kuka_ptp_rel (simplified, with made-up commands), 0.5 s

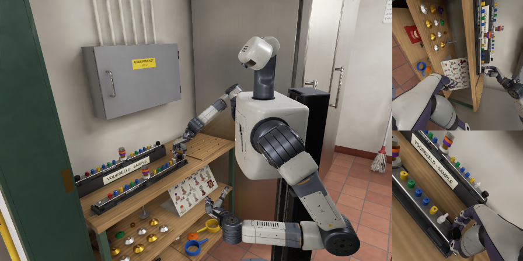R joints 85 100 -116 131 -151 54 -98, 376 -449 51, 0 0 -100, 89 -46 0, 22, tips 15 28 124, 24 65 126, 6 65 126, -10 40 66, -21 39 60. L joints -36 8 -15 123 77 -64 46, 215 -46 53, -29 -92 26, -64 38 66, 96, tips 15 12 123, 21 -106 124, 4 -106 125, -13 -107 122, -28 -104 102. Torso joints 686. Base. Camera 330 808 662, -4 -94 -34, -100 6 -4

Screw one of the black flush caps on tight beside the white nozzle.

R: PTP_REL {A1 0.91, A2 -14.25, A3 -0.40, A4 -1.09, A5 7.35, A6 30.88, A7 40.30}
R: GRIP(3.7)
R: SET_thumb({thumb_x 1.6, thumb_y 15.9, thumb_z -5.6})
R: SET_index({index_x -1.1, index_y -7.7, index_z -2.7})
R: SET_middle({middle_x 0.1, middle_y -7.1, middle_z -3.8})
R: SET_ring({ring_x 0.0, ring_y 0.0, ring_z -3.0})
R: SET_little({little_x -0.3, little_y 0.0, little_z -3.2})
L: PTP_REL {A1 0.05, A2 -0.02, A3 0.04, A4 -0.70, A5 0.34, A6 0.10, A7 -0.73}
SET_torso({t1 3.8})
